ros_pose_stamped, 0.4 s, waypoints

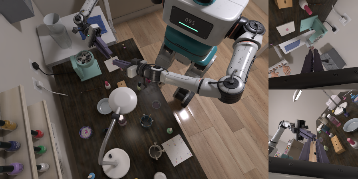R 425 -292 236, 21 95 -22, 41 -28 -86, 18. L 436 -234 225, 8 -93 -35, 89 -9 45, 4. Base. Camera 755 174 994, -30 -27 -91, -61 79 -4
right_pose: {position: {x: 0.4247, y: -0.2920, z: 0.2359}, orientation: {x: -0.773, y: -0.105, z: -0.213, w: 0.589}}
right_gripper: {position: 0.0179}
left_pose: {position: {x: 0.4356, y: -0.2342, z: 0.2250}, orientation: {x: 0.689, y: 0.449, z: -0.267, w: 0.502}}
left_gripper: {position: 0.0045}
base: {forward: 0.0000, left: 0.0000, turn_left: 0.000}

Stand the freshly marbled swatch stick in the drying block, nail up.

right_pose: {position: {x: 0.4248, y: -0.2920, z: 0.2360}, orientation: {x: -0.773, y: -0.106, z: -0.213, w: 0.588}}
left_pose: {position: {x: 0.4357, y: -0.2345, z: 0.2251}, orientation: {x: 0.689, y: 0.450, z: -0.267, w: 0.502}}
left_gripper: {position: 0.0000}
base: {forward: 0.0001, left: 0.0001, turn_left: 0.000}
